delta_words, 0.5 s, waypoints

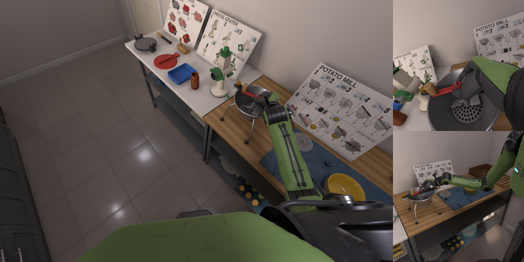R 285 562 532, -40 61 68, 87 0 50, 9, tips 16 30 124, 15 65 125, 7 44 65, -10 37 62. Base. Camera 1633, 0 85 52, 100 0 0

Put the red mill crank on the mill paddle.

R right 0 tipaway 0 open 14t500489500i500510500m500500504r500502502 B500500500
